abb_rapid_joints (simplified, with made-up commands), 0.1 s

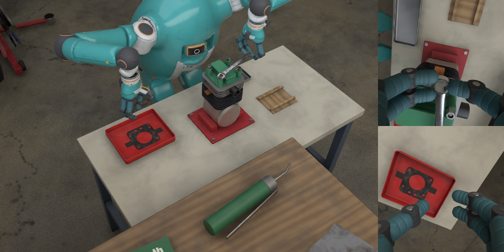R joints 100 116 -48 110 114 -104 88, 392 -436 274, 0 -1 -100, 48 -88 1, 28, tips 0 -23 145, 12 22 147, -12 22 147. L joints 146 56 -80 100 -53 99 87, 412 56 311, -11 2 -99, 99 13 -11, 10, tips 0 15 130, 12 -11 131, -12 -13 131. Torso joints 342. Base. Camera 1367 -857 1374, -55 37 -75, 56 83 -1
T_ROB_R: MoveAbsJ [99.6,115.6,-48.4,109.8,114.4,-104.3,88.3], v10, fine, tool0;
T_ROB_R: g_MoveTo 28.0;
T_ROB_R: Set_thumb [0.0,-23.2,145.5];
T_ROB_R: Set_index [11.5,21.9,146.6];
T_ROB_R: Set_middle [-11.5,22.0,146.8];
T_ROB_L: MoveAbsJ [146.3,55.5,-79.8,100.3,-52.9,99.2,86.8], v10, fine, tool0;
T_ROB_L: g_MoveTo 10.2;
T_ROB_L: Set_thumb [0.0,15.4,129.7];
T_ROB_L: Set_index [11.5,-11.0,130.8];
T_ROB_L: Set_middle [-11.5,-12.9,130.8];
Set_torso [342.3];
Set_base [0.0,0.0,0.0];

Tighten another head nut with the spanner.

T_ROB_R: MoveAbsJ [99.6,115.5,-48.4,109.6,114.3,-104.4,88.3], v10, fine, tool0;
T_ROB_R: g_MoveTo 27.6;
T_ROB_R: Set_thumb [0.0,-22.7,145.4];
T_ROB_R: Set_index [11.5,21.4,146.7];
T_ROB_R: Set_middle [-11.5,22.1,146.8];
T_ROB_L: MoveAbsJ [144.8,54.3,-79.0,96.8,-55.0,100.9,78.6], v150, fine, tool0;
T_ROB_L: g_MoveTo 0.0;
T_ROB_L: Set_thumb [0.0,3.5,122.7];
T_ROB_L: Set_index [11.5,-1.8,126.5];
T_ROB_L: Set_middle [-11.5,0.5,120.8];
